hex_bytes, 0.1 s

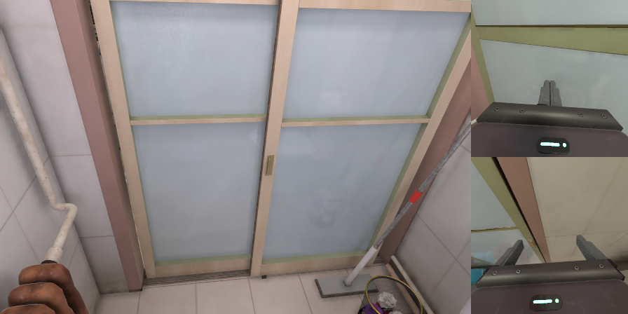R -595 362 1251, 11 57 -82, -99 0 -14, 109. L 564 213 1183, 55 0 -83, -83 0 -55, 0. Camera 1556, 2 56 83, 100 -4 0

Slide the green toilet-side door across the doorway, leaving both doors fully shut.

800800800800800800023809814825800800800F45
